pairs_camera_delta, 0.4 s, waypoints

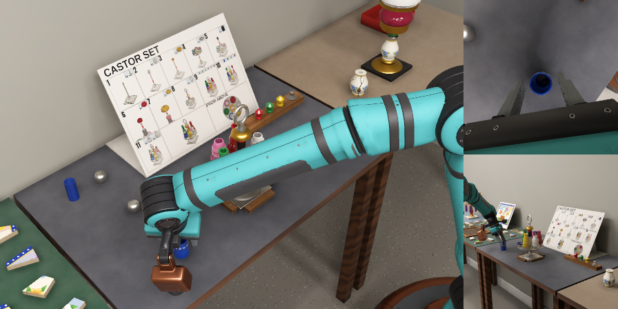R -116 189 1242, 4 45 89, 100 4 -7, 56. Camera 1009, -2 -75 -66

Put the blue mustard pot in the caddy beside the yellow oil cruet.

position x=+0 y=+5 z=+5 rotation rx=+0.5 ry=-0.1 rz=+0.0 grip=-7
